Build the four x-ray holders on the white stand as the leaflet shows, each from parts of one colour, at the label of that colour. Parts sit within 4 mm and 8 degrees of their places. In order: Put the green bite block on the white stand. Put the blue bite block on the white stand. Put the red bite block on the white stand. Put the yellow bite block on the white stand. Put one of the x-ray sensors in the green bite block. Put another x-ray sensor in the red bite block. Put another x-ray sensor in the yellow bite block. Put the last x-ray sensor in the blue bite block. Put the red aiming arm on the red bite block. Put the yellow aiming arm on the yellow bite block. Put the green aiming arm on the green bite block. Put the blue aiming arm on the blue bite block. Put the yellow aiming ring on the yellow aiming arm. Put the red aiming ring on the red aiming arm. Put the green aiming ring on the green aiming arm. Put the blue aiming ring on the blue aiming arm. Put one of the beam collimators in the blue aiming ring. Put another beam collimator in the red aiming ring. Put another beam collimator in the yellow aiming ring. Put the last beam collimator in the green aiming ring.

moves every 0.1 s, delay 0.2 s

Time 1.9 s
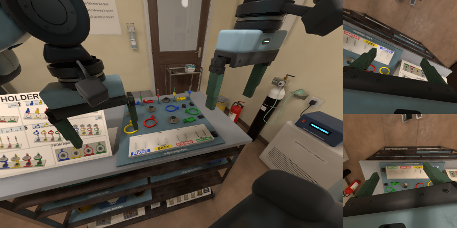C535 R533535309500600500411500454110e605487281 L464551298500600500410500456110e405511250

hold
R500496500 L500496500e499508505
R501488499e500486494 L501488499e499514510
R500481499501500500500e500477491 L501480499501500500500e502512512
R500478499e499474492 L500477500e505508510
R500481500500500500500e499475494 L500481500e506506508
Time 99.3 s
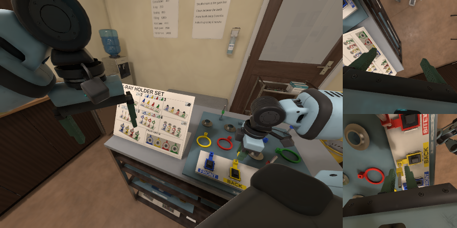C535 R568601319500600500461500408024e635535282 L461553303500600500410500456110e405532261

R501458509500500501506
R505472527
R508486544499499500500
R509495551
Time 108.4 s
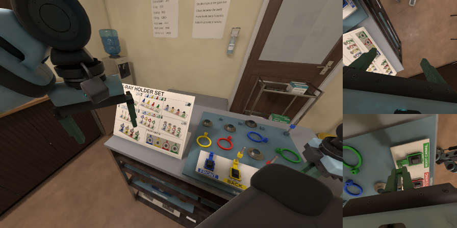C535 R615604299500600500462500407013e638522231 L462553303500600500410500456110e405532261

hold
R500491500
R500479500
R500466500
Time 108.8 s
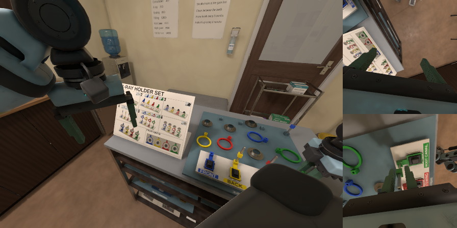C535 R614603299500600500462500407024e637521230 L461553303500600500410500456110e405532261

R501456501500501500506e495493489
R510462513
R522477530
R529490540
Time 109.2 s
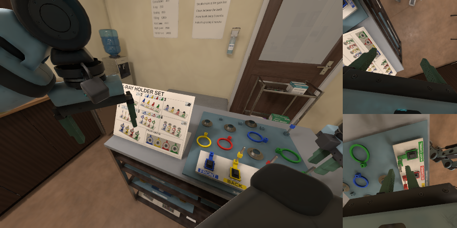C535 R617586301501600500461500408030e636519228 L462553303500600500410501456110e406532262

R531496542
R531498542
R531499541
R532501542
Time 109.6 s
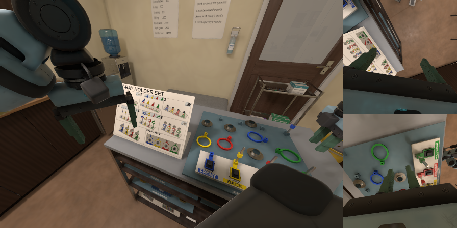C535 R630583319500600499461499408030e639520243 L461553303500600500410500456110e405532261

R532503542
R532503543
R532503542
R532505542
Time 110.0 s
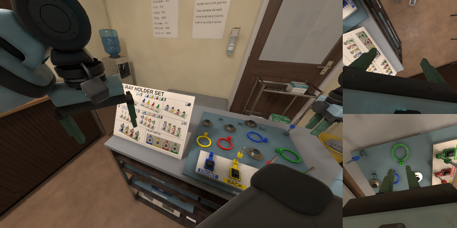C535 R644584337500600499461499408030e640526261 L461553303500600500410500456110e405532261

R531506541
R526507534
R519508525
R516507520
